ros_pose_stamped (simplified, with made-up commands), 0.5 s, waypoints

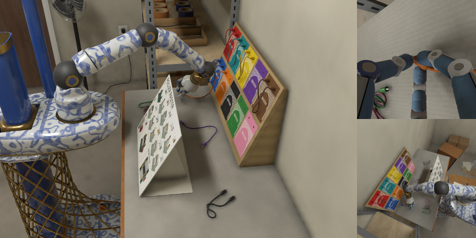R 522 285 43, -40 53 -75, 46 -59 -66, 10, tips 0 -14 146, 13 1 147, -7 9 148. Base. Camera 323 -1252 963, 10 81 -57, 99 -13 -1
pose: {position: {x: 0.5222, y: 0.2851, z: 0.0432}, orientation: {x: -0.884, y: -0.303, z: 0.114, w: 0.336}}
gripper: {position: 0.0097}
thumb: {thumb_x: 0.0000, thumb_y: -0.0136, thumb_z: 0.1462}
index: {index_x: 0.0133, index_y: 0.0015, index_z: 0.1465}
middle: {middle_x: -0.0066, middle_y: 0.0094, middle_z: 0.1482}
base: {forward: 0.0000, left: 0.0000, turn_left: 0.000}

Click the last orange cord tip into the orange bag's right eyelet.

pose: {position: {x: 0.5220, y: 0.2842, z: 0.0298}, orientation: {x: -0.884, y: -0.301, z: 0.118, w: 0.338}}
gripper: {position: 0.0000}
thumb: {thumb_x: 0.0000, thumb_y: -0.0135, thumb_z: 0.1462}
index: {index_x: 0.0011, index_y: 0.0033, index_z: 0.1424}
middle: {middle_x: 0.0090, middle_y: 0.0057, middle_z: 0.1416}
base: {forward: 0.0001, left: 0.0001, turn_left: 0.000}
